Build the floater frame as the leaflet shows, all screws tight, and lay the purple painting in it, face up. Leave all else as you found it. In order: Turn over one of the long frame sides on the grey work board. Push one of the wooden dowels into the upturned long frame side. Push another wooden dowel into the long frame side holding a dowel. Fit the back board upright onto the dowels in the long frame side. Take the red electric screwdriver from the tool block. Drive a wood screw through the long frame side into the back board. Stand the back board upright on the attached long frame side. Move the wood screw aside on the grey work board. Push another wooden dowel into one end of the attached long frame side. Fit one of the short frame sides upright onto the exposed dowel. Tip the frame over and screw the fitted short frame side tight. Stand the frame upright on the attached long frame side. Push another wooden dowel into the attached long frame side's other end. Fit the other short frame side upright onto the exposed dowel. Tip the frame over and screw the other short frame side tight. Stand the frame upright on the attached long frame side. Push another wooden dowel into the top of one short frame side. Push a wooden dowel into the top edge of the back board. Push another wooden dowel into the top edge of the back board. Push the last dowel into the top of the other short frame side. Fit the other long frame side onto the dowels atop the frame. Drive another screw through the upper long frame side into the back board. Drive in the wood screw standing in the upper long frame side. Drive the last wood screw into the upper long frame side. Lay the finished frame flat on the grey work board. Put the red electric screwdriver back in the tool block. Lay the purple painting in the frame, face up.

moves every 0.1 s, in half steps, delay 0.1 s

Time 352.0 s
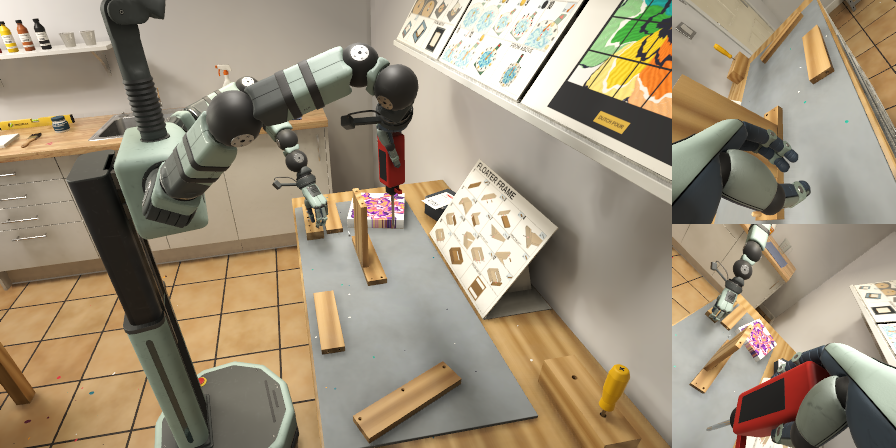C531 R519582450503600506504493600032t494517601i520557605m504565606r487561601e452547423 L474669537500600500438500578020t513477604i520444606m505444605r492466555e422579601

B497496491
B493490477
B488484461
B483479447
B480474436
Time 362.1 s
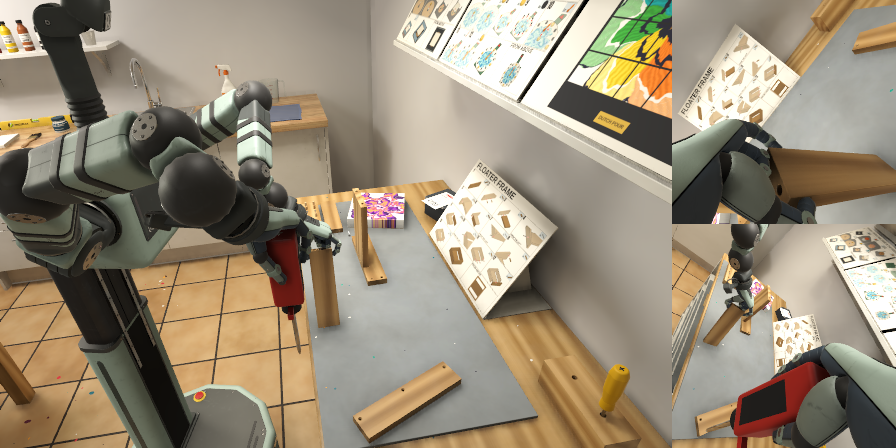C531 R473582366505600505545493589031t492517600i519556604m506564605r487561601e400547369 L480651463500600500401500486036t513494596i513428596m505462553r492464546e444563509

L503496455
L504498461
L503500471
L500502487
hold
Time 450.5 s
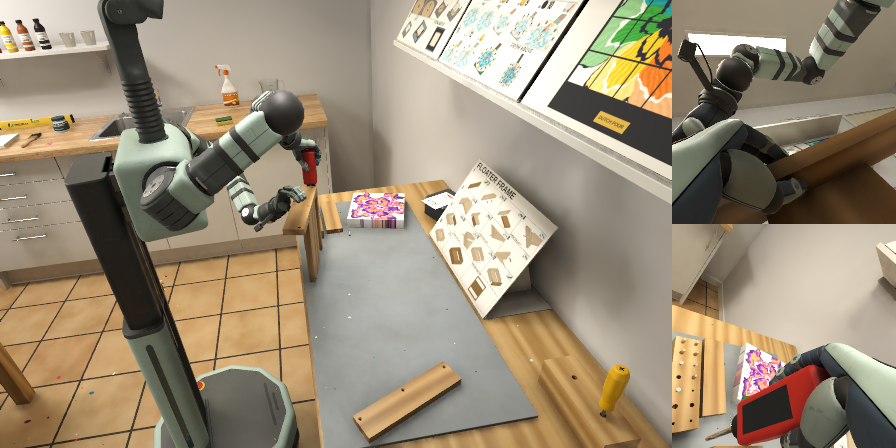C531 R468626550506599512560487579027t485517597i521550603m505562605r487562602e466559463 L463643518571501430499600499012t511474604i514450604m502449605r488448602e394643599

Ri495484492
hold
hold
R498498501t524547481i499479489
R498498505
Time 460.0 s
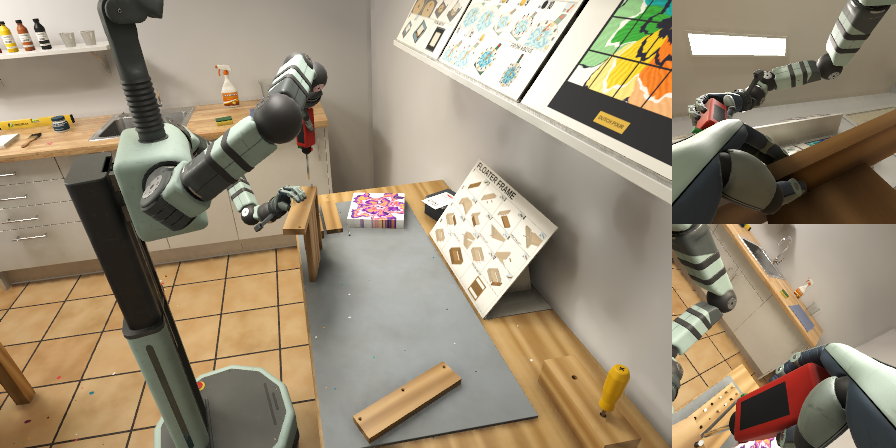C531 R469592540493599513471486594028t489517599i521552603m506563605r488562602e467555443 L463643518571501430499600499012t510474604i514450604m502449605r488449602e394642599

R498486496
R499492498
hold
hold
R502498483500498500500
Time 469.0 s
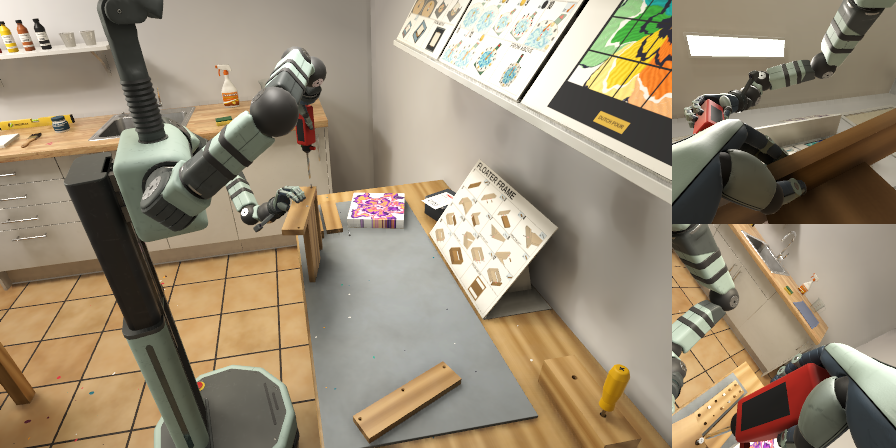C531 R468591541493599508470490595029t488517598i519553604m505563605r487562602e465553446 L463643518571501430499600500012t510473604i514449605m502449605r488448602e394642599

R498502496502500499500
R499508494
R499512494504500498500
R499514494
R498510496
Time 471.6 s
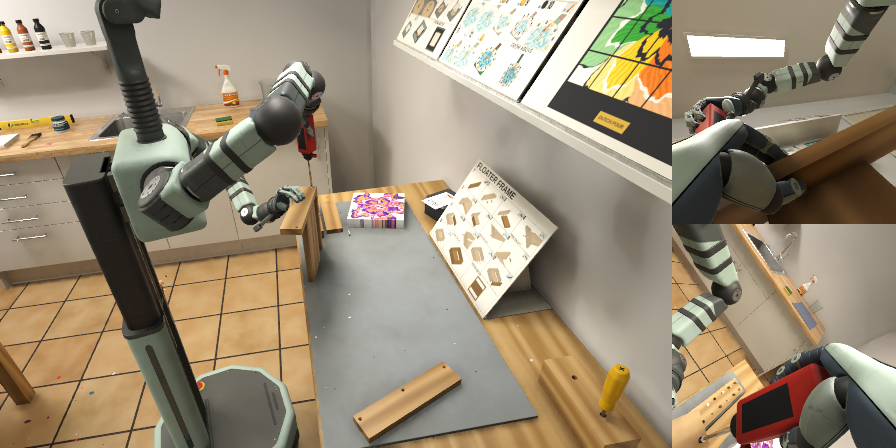C531 R468598540496599512470487594027t486517598i519551603m505562605r488562602e468556443 L462643519572501430499600500012t510473604i514449605m502449605r488448602e394642599

hold
hold
hold
hold
R500532496
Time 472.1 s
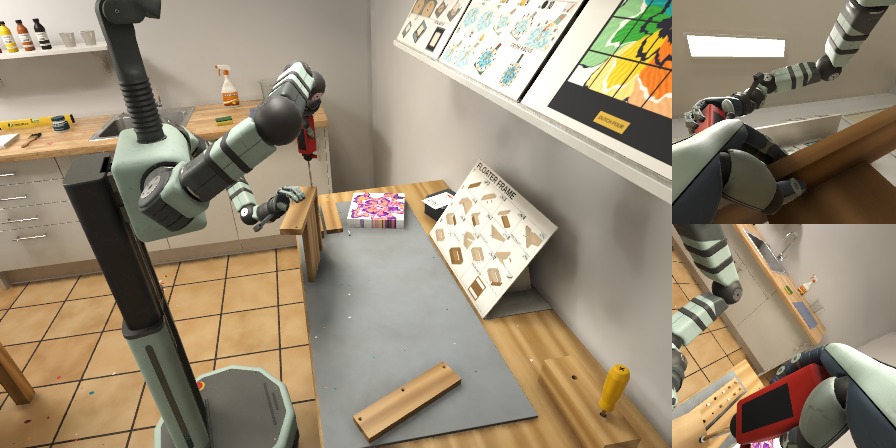C531 R468598540496599512470488594027t486517598i519551603m505562605r488562602e468557444 L462643519572501430499600500012t510473604i514449605m502448605r488448602e394642599

R500532496
R500534496
hold
hold
R503534496
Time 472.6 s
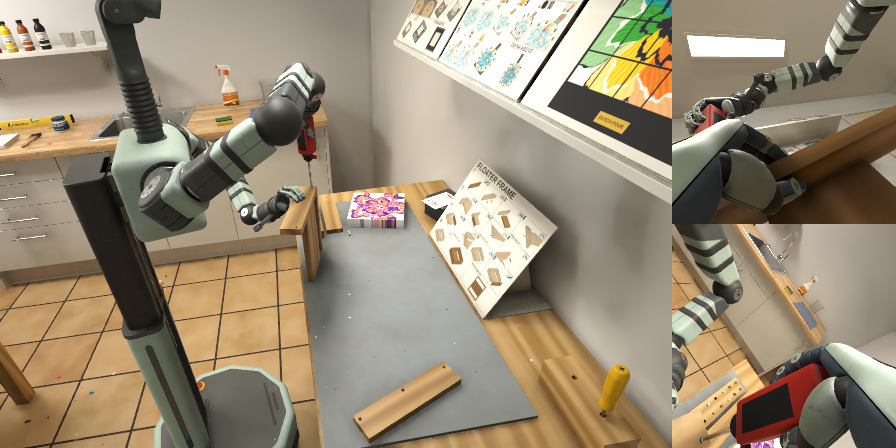C531 R468599540496599512469488594027t486517598i519551603m505562605r488562602e468557443 L462643519572501430499600500012t510473604i514449605m502448605r488448602e394642599

hold
hold
hold
R500532496
hold
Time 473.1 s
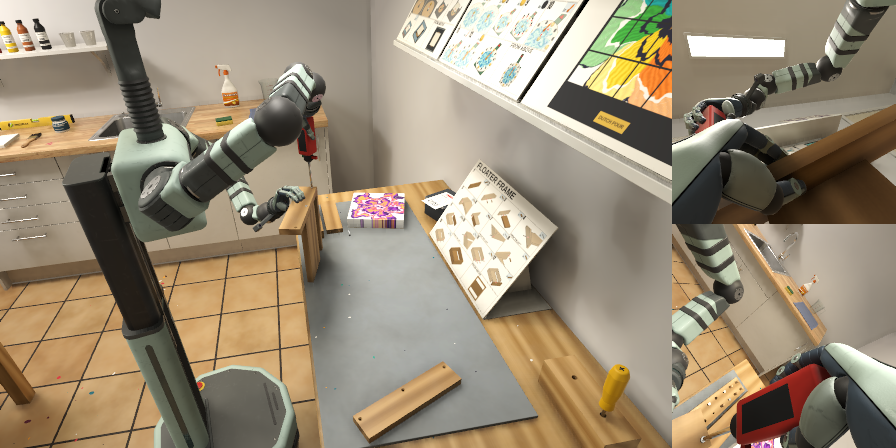C531 R468599540496599512469488594027t485518597i519551603m505562605r488562602e468557444 L462643519571501430499600500012t510473604i514449605m502448605r488448603e394642599

hold
R503532496
R503534496
Lt506466482r501505498
R500534496
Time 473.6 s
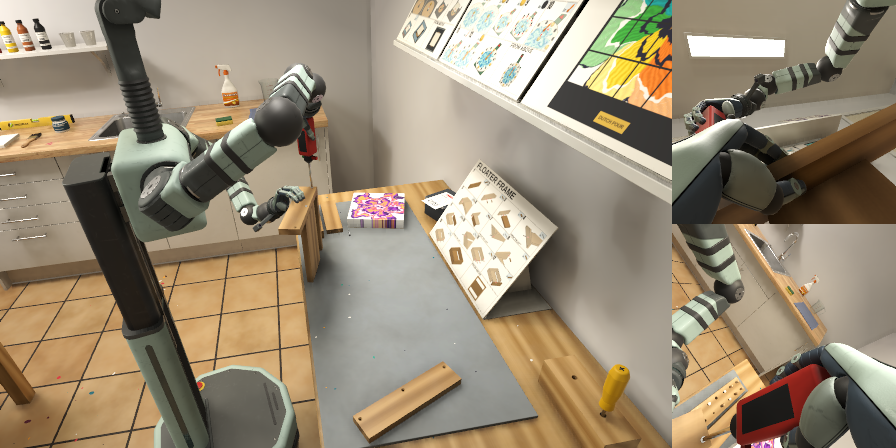C531 R468600540496599512469488594027t485518597i519551603m505562605r488562602e468557444 L462643519571501430499600500012t510473604i514449605m502448605r488448603e394642599

R500534496
hold
R502534495
hold
hold
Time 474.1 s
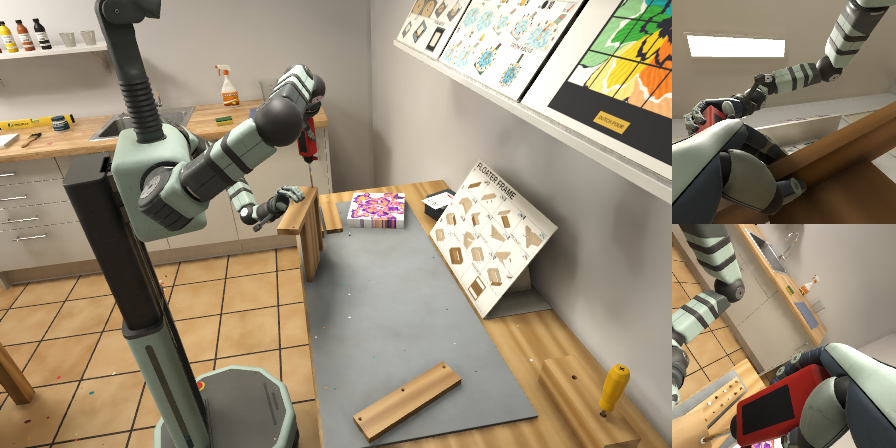C531 R468600540496599512469488594026t485518597i519550603m505562605r488562602e468557444 L462643519571501430499600500012t510473604i514449605m502448605r488448602e393642599

hold
hold
hold
R499532494
R499534494
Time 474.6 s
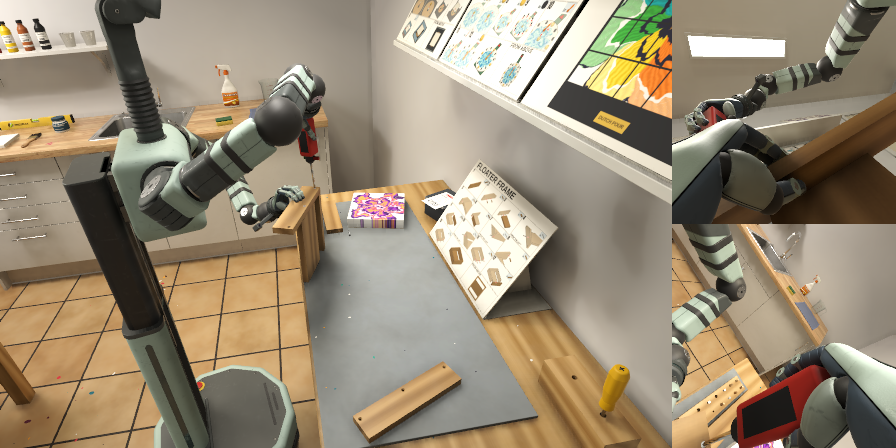C531 R468601541497599511468488594025t483517596i519549602m505561604r488561602e468557444 L462643519571501430499600500012t510473604i514449605m502448605r488448602e393642599

hold
hold
R501534493
R501536493
hold
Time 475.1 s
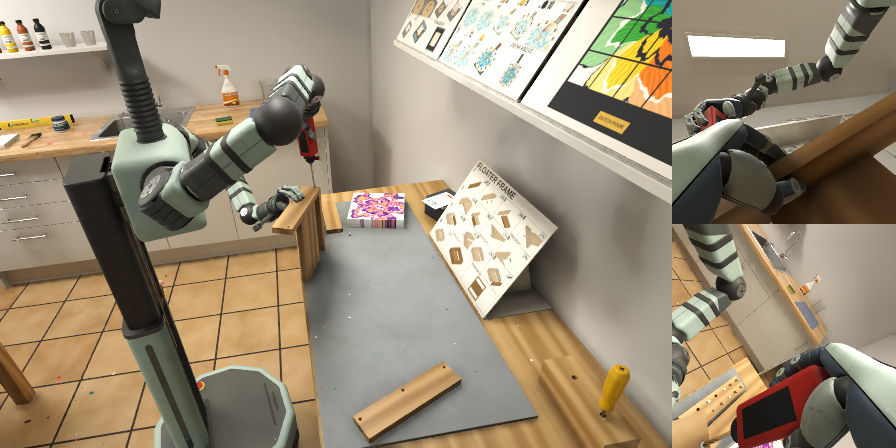C531 R468601541498599511468488594025t483517596i519549602m505561604r488561601e468557444 L462643519571501430499600500012t510473604i514449605m502448605r488448602e393642599

hold
hold
R501530493
R501526493
R501518493
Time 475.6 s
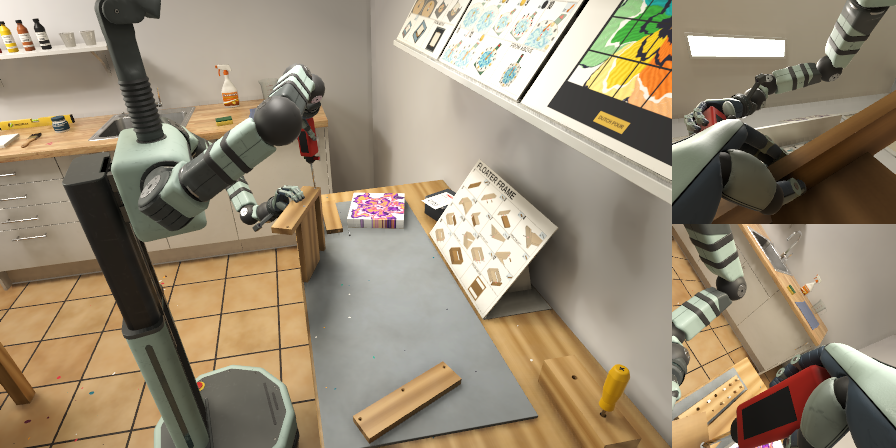C531 R468601541498599511468489594025t483517596i519549602m505561604r488561601e468557444 L462643519571501430499600500012t510473604i514449605m502448605r488448602e393642599

R499510494 L502498492
R497496495
R497482495
R495472496501504506500
R495470496t528549479i498478489r502493499
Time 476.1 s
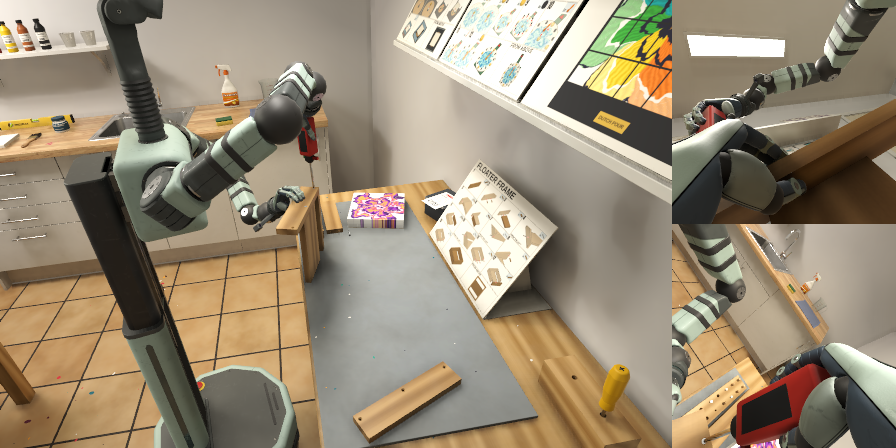C531 R469599540496599510469489595028t487516598i519551603m505562605r488561602e467556444 L463643518571501430499600500012t511473604i514449605m502448605r489448602e394642599

R496480497
hold
R497496499
hold
Rt526548479i499477488r503492498
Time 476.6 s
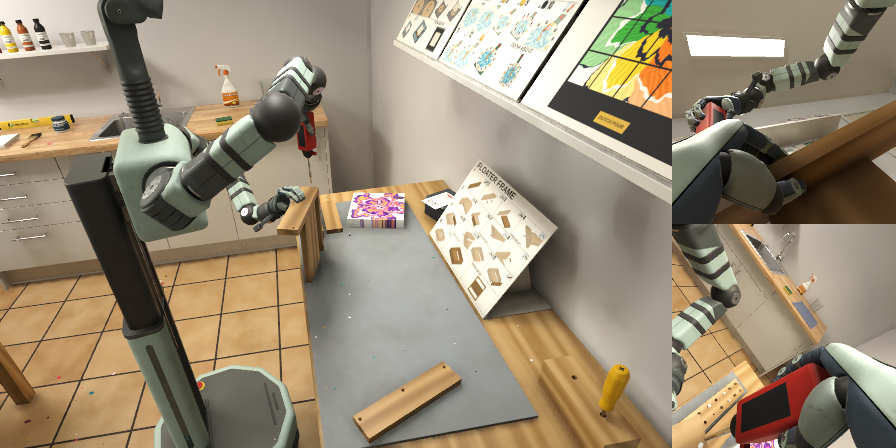C531 R468595540494599510471488595029t487516598i518552604m505562605r487562602e466555444 L463643518571501430499600500012t510473604i514449605m502448605r489449602e394642599

hold
hold
R496500497
Rt525548480
R498498496
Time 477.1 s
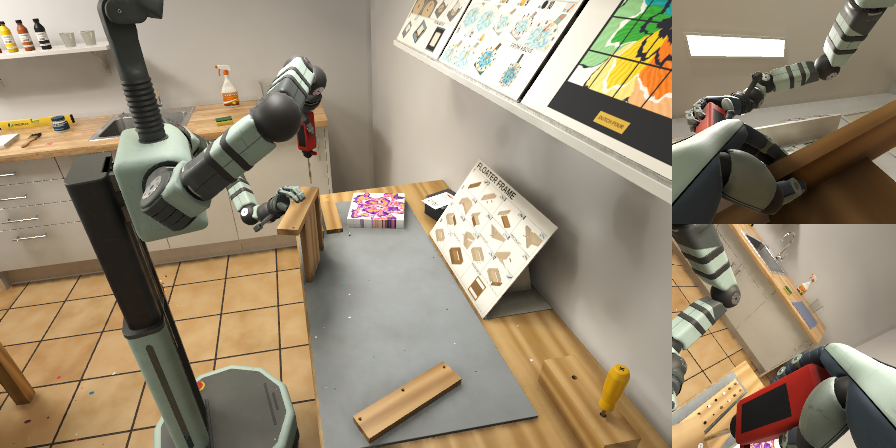C531 R468596540494599511471488595028t486517598i519552603m505562605r488562602e466555444 L463643518571501430499600500012t510473604i514449605m502448605r489449602e394642599

hold
hold
hold
hold
hold
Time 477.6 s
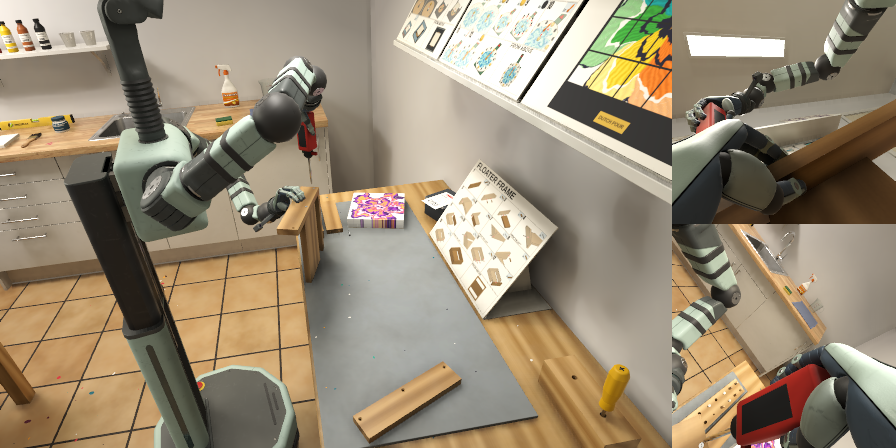C531 R468596540494599511471488595027t485517597i518551603m505562605r488562602e466555443 L463643518571501430499600500012t510473604i514449605m502448605r489449602e394642599

Rt525547480
hold
R496494497
R496476497
R496454497500502500500
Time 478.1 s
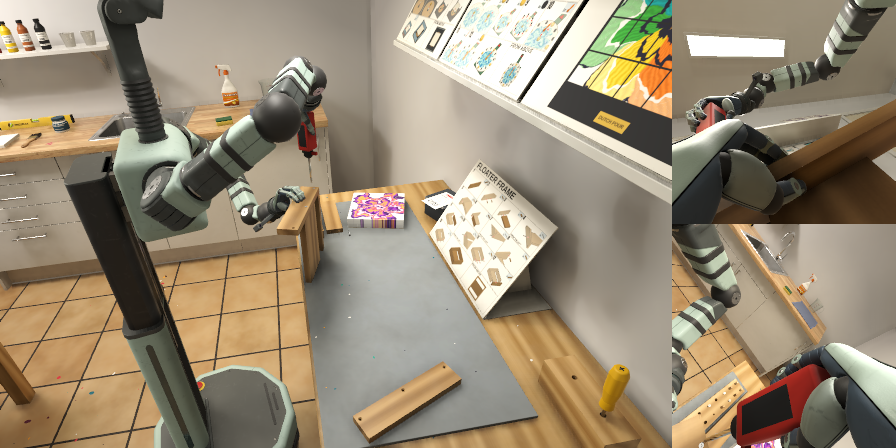C531 R468595540494599510471488595027t485517597i518551603m505562605r488562602e466555443 L463643518571501430499600500012t510473604i514449605m502448605r489449602e394642599

R497432495t524547481i498479489r503491498
R495424487502504499500
R493432465502504499500
R491450441502504499500
R490472423501504502500e496504438
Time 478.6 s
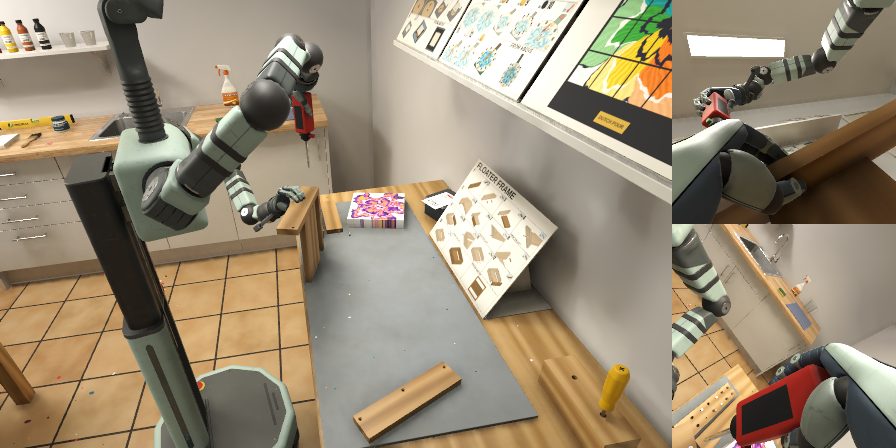C531 R468580537494599511473488595026t484517597i520550603m505562605r488562602e461548442 L463643519571501430499600500012t510473604i514449605m502448605r489449602e394642599

R491488416501504502500
R493500415
R491506421502502499500
R489530438500504500500
R491552457500504500500t523546482i497480490
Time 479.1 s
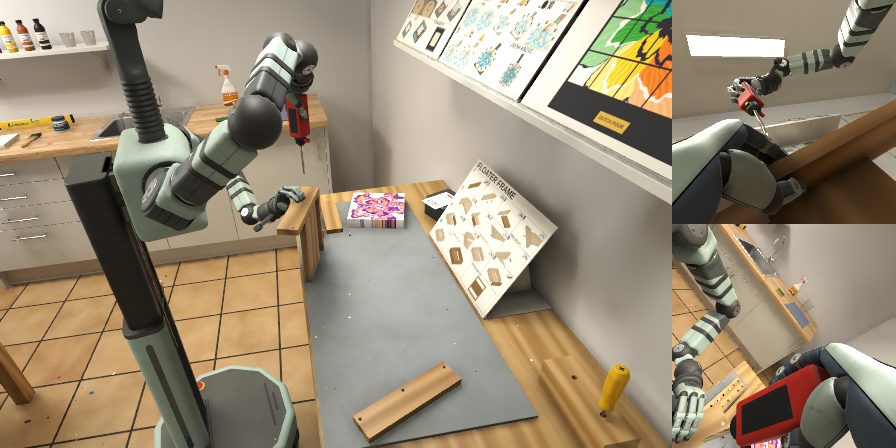C531 R466578517494599513476486596026t485517597i520550603m505562605r488562602e459551423 L463643518571501430499600500012t510473604i514449605m502448605r489449602e394642599

R496564480500504500500
R499562494
R497542499
R496520500
hold
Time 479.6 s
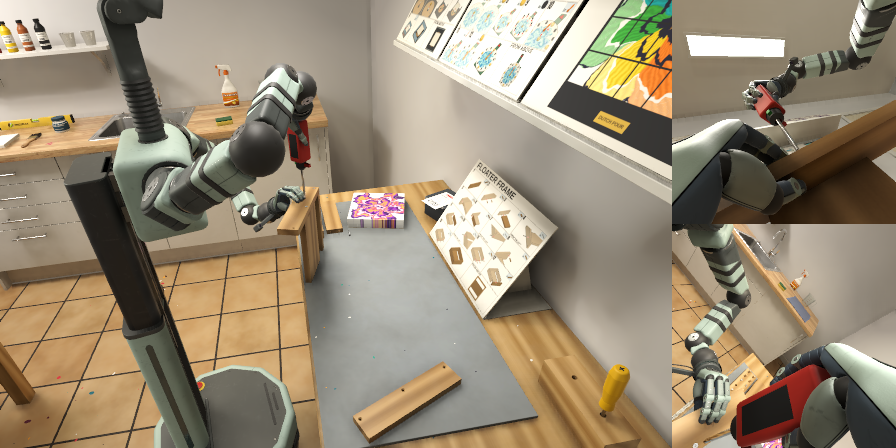C531 R465592511494599513479486597026t484517597i519550603m505562605r488562602e461559414 L463643518571501430499600500012t511473604i514449605m502448605r489448602e394642599

R497500499
hold
hold
hold
R497502499
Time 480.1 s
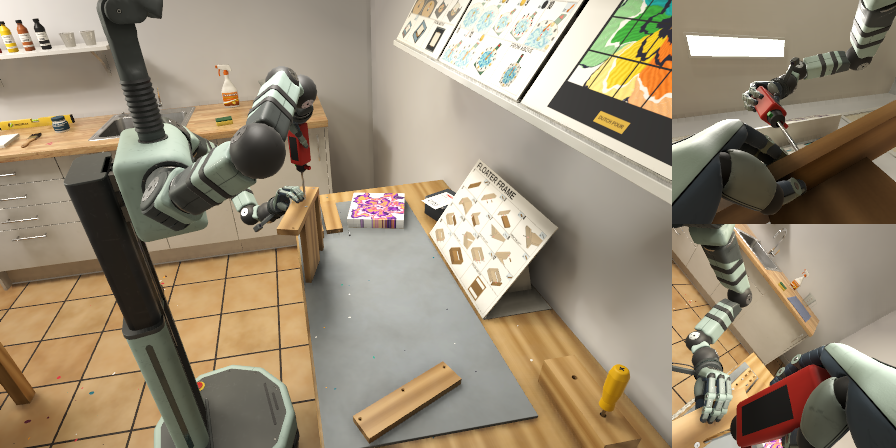C531 R465593511494599513479486597026t484517597i519550603m505562605r488562602e461559414 L463643518571501430499600500012t510473604i514449605m502448605r489448602e394642599

R496508500t522546482m499483494
R497512499
R497514499
R497514499e507512501
R497510499e507512501
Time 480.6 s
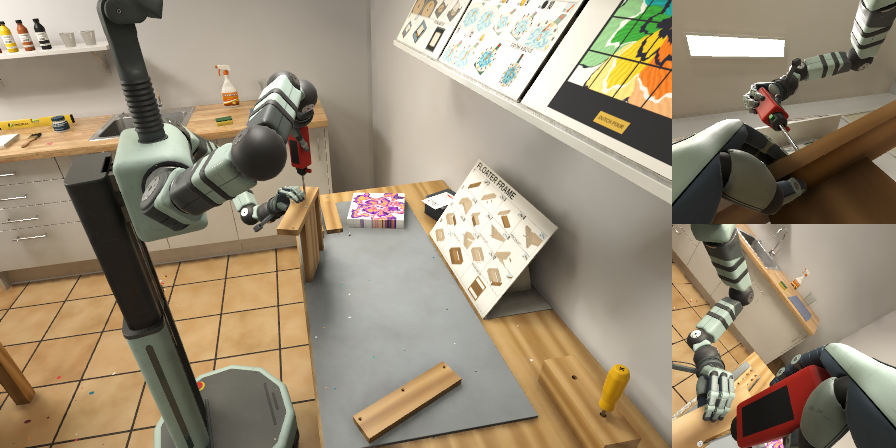C531 R465596511494599513479486597025t483518596i519550603m505561605r488562602e462560414 L463643518571501430499600500012t510473604i514449605m502448605r489448602e394642599

R497506499
R497504499
hold
hold
hold
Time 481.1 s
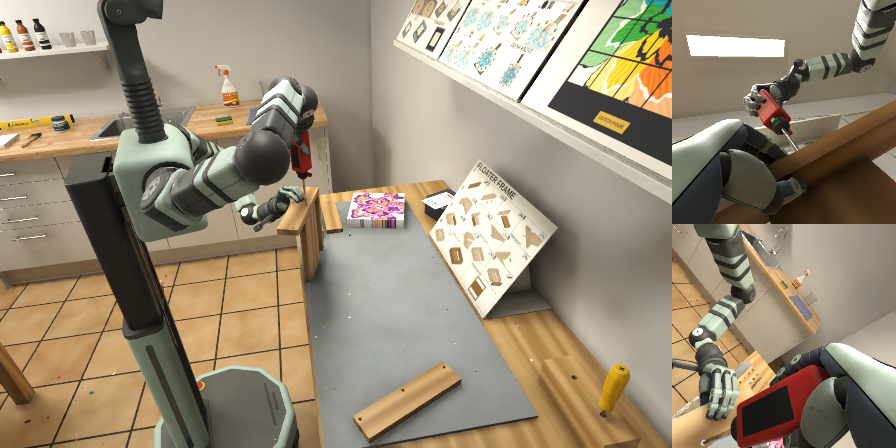C531 R465599511494599513478486597025t483518596i519550603m505561605r488562602e463562414 L463643518571501430499600500012t510473604i514449605m502448605r489448602e394642599

hold
hold
R498496501
hold
hold
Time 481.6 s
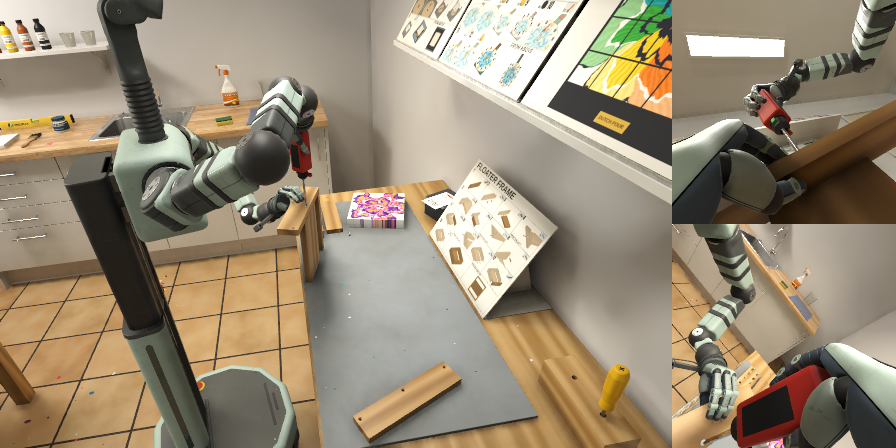C531 R465599511494599513479486597025t483518596i519550603m505561605r488562602e463562414 L463643518571501430499600500012t510473604i514449605m502448605r489448602e394642599

hold
hold
R497504499
R497510499
R497512499
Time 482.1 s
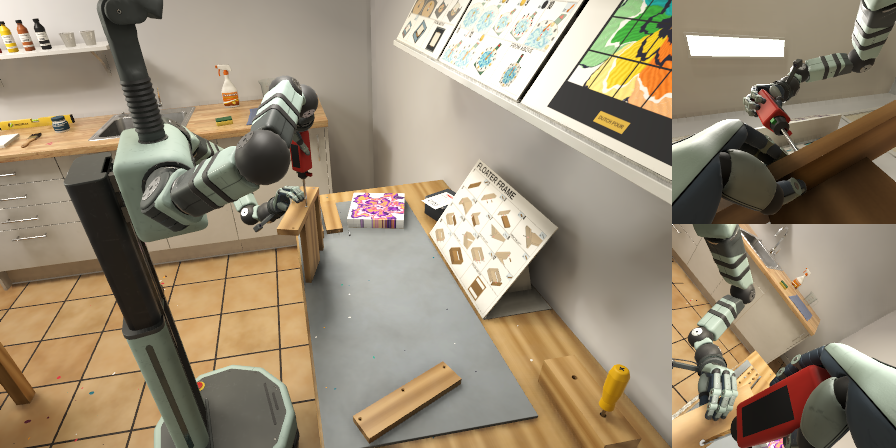C531 R466599511494599513479486597025t483518596i519550603m505561605r488562602e463562414 L463643518571501430499600500012t510473604i514449605m502448605r489448602e394642599

R497516499500502500500
R499522498
R499526498
R501526497
R501530497t534547480r501492498
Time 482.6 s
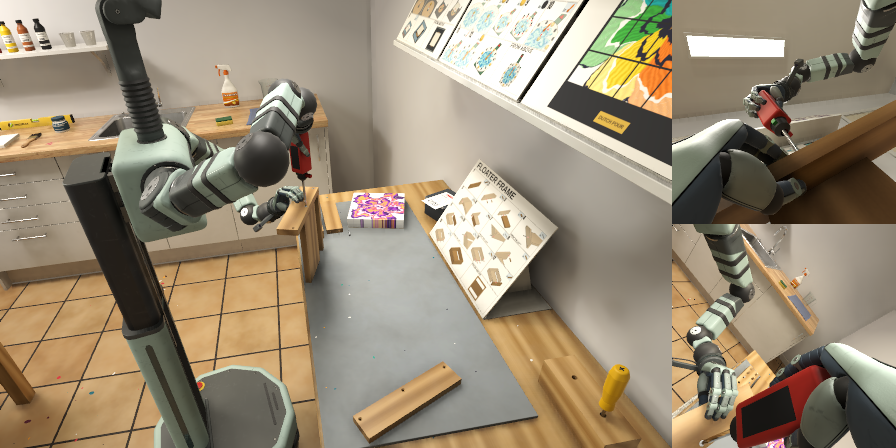C531 R465600512495599514479485597025t482518596i518549603m506561605r489562602e463563414 L462643518571501430499600500012t510473604i514449605m502448605r489449602e394642599

R501532497
R501532497
hold
hold
hold
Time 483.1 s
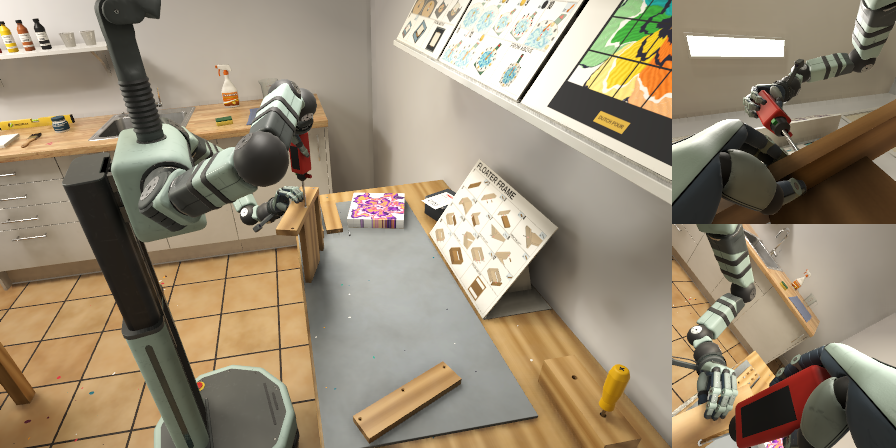C531 R465600512496599514477485596025t483518596i519549603m506561604r488561602e463563414 L462643518571501430499600500012t510473604i514449605m502449605r489449602e394642599

hold
R500532496
hold
R500534496
hold
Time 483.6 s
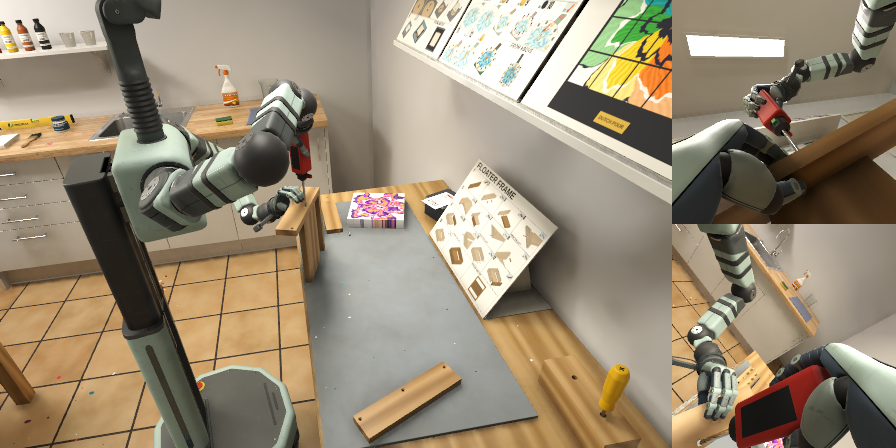C531 R465600512496599514477485596025t483518596i519549603m506561604r488561602e463563414 L462643518571501430499600500012t510474604i514449605m502449605r489449602e394642599

hold
R500530496
R500524496
R500518496497504504500 Lt506467483m502509496r500504499
R500510496
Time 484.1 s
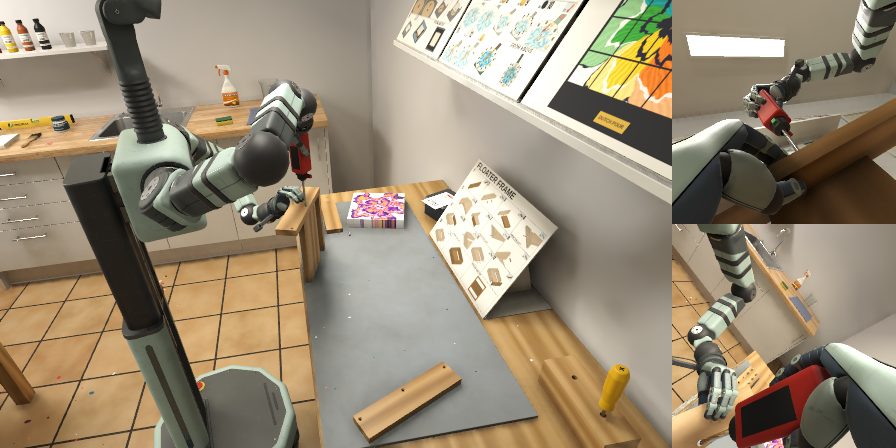C531 R465600512496599514477485596025t483518596i519549603m506561604r488561602e463563414 L463643518571501430499600500012t510474604i514449605m502449605r489449602e394642599

R500494496
R498480496 Lm501510495
R495470498
R493468499
R495478498
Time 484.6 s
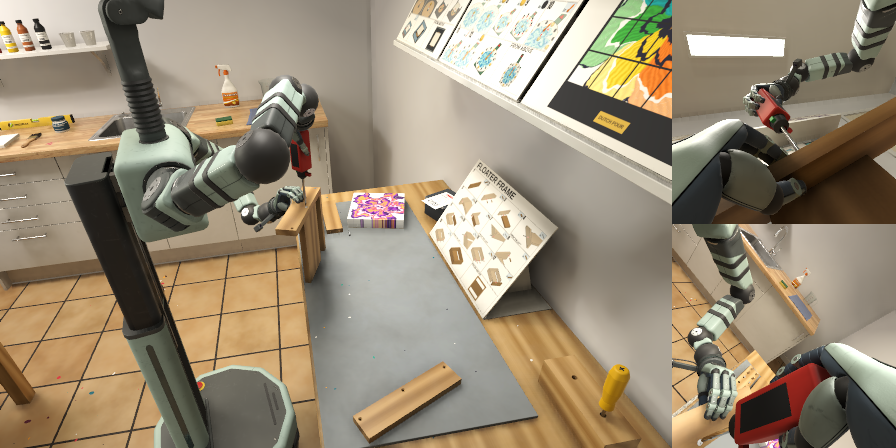C531 R466597512494599513479486597027t487517598i519551604m506562605r488561602e462561414 L463643518571501430499600500012t510474604i514449605m503449605r488448602e394642599

Rt528549479i498478489
hold
hold
hold
R498498496 L499498498
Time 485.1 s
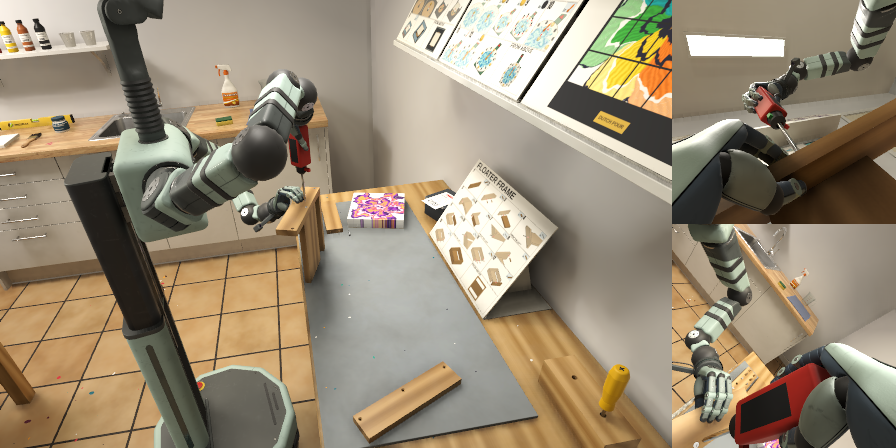C531 R466595511494599513479486597028t486517598i518552604m505562605r488561602e461560414 L463643518571501430499600500012t510474604i514450604m503449605r488449602e394642599

R515494478500502500500 L515496494503500510500
R535488456500504500500t527548479i499478488r503492499 L533492489504500520500
R555484434500508500500 L551490484507500530500
R565482422500508500500 L562490480509500534500
R568480416500508500500 L568494479511500537500
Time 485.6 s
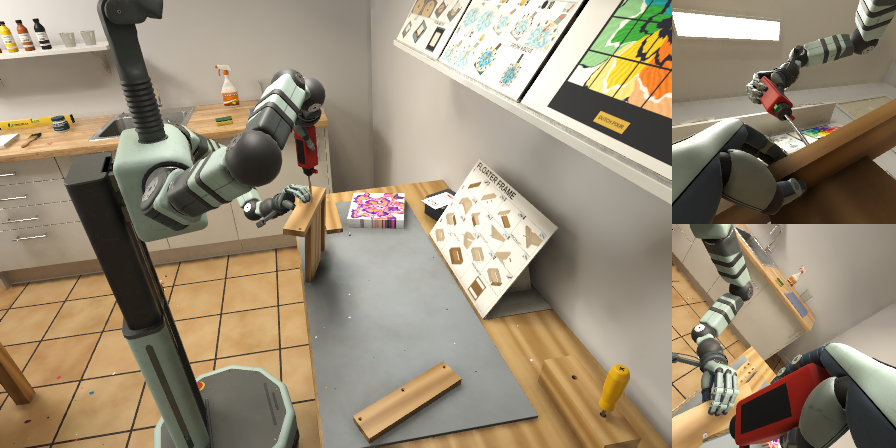C531 R473593504494599513482486597027t485517597i518552604m505561605r488561602e459561409 L469642517571512430486599503012t510474604i514450605m503449605r488449602e397639600

R567480418499508498500e486504478 L570500483509500538500
R567480418499508498500t527548480r502491498 L569506485508500536500
R566480421499508498500 L569510488508498536500
R568478420499510498500 L568514491507496537500e541474487
R568478420499510498500 L566518492507496537500e541476483
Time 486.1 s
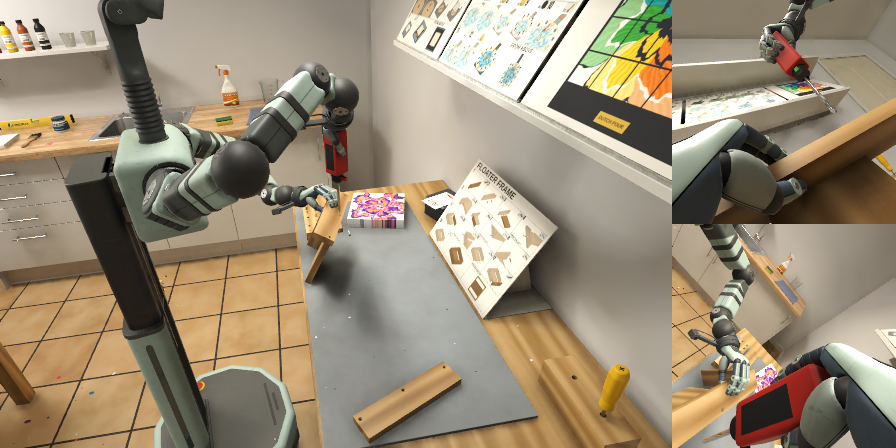C531 R492589482495599514490485598027t484517597i518551603m505561605r488561602e455562403 L488644512562540432455588512012t511474604i514450605m503449605r488449602e408631600

R566480421499508498500 L563522495507496537500e542474482
R567480423499508498500 L562528496507494539500
R568480425497508499500e503450560 L557532501507492537500
R567478425497508499500 L552536504507492537500
R554478437498508496500 L546538509506490536500
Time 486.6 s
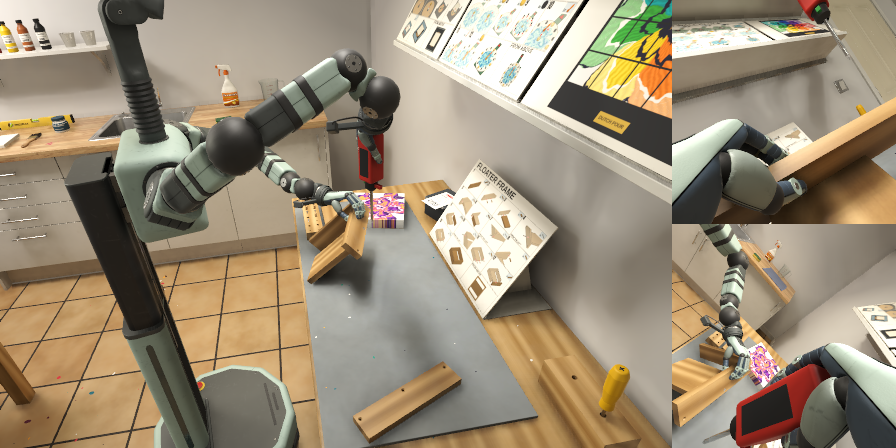C531 R511585460496599515498485599026t484517597i518551603m505561605r488561602e453553410 L505653510546563438427567514012t511474604i514450605m503449605r488449602e419624594

R538484452498506496500t527547481i499479489 L540540515506486536500
R517490473 L533544519504484537500
L528548522503484535500e525498471
L518552525503484535500e521504471
L511552528501484536500m501509496r501505498
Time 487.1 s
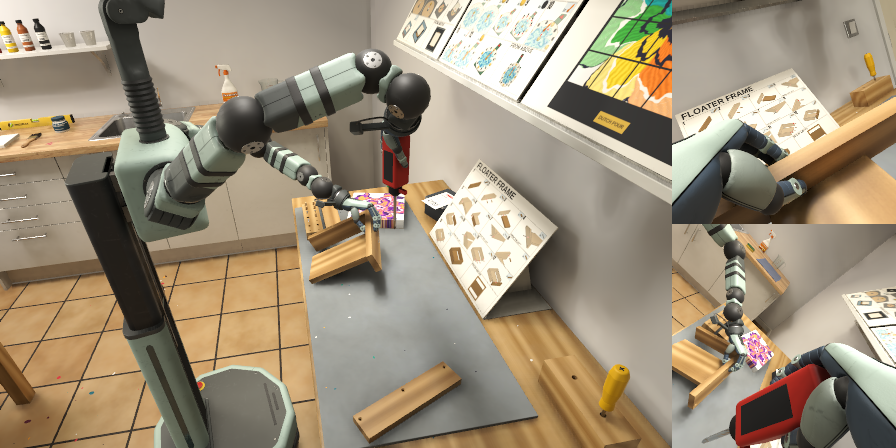C531 R520582449498599514501486599026t485517597i519551603m505561605r488561602e455549419 L516666513530578445408540506012t511474604i514450605m503449605r488449602e427620587

L503552530500484534500
L495554532498484535500
L475550525498484530500
Rt525547481r503490497 L454544520498486526500
L432532509499492519500
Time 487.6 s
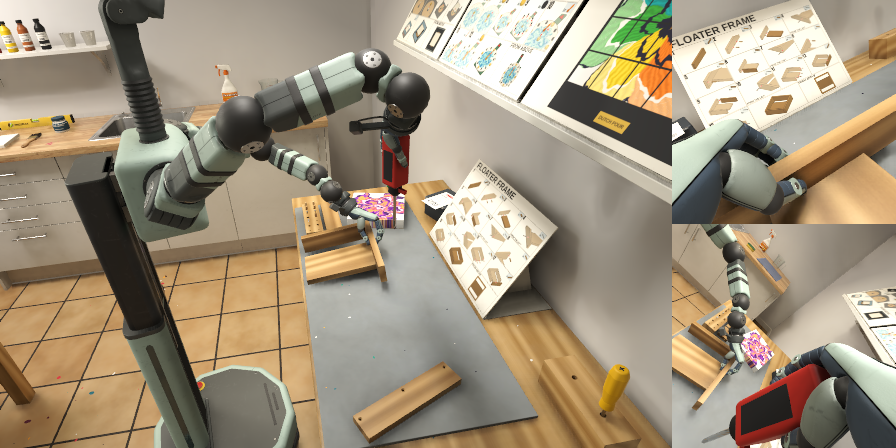C531 R520582449498599514501486599026t485517597i519551603m505561605r488561602e455549419 L516681520512584448401510492012t511474604i514449605m503449605r488449602e429621583

L424518502500496513500e472516529
L430510497500498509500e475514525
L447506494498500505500
L470502496499500503500
hold
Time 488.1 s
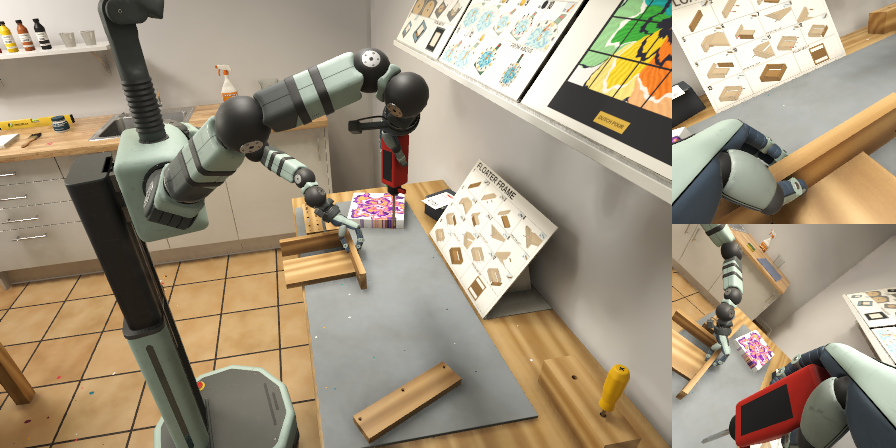C531 R520582449498599514501486599026t484517597i519551603m506561605r488561602e455549419 L500687521505585448401499488012t511474604i514449605m503449605r488449602e423624590

L496496502
hold
hold
hold
R493496504
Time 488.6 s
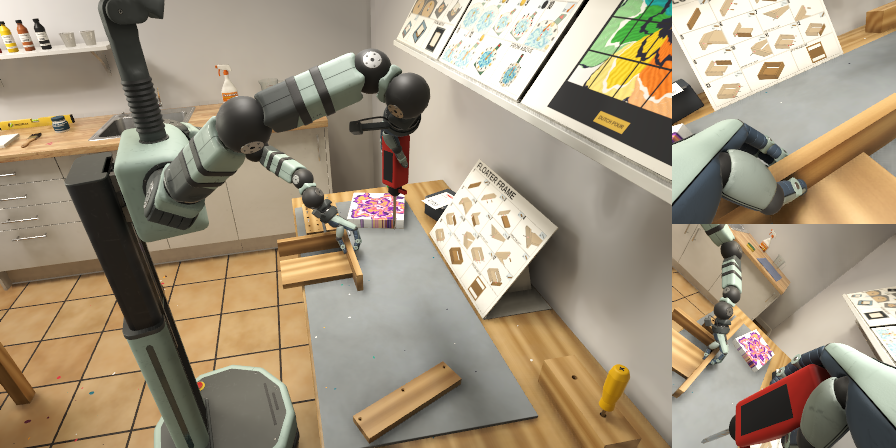C531 R520582449498599514501486599026t484517597i519551603m506561605r488561602e456549419 L499687520505585448401498488012t511474604i514449605m503449605r488449602e422624590

R491496505
hold
Rt524547481i498480490r502491498
hold
hold
